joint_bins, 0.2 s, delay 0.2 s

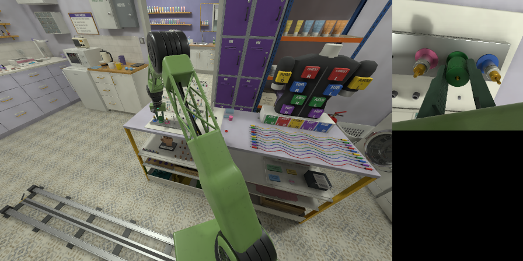R joints -14 44 88 0 48 -155, 920 212 895, 0 0 -100, 20 98 0, 31. Torso joints 564. Base. Head -16 40. Camera 22 172 1495, 74 -21 -64, -27 -96 0

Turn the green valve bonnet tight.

128 128 128 128 128 157 60 128 128 128 128 128 128
